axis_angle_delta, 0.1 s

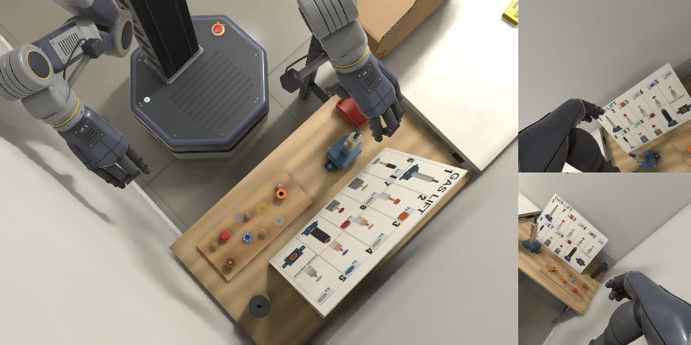R 292 -353 418, 0 0 -100, 100 0 0, 92, tips 15 -12 123, 19 106 124, 4 85 123, -13 91 122, -28 98 105. L 555 -28 463, 0 0 -100, -100 0 0, 96, tips 15 12 123, 21 -106 124, 4 -106 125, -13 -107 122, -28 -104 102. Camera 613 -333 1351, -12 13 -98, 73 68 0

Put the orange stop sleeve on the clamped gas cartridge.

right position: 0.0 0.0 0.0; rotation: -0.61 -0.76 0.22 0.1; gripper: 7.1; index: -0.4 0.0 0.0; middle: 0.2 -4.2 -4.4; ring: 0.3 -5.2 -5.3; little: 0.7 -6.2 -3.2
left rotation: -0.47 -0.87 -0.12 0.1
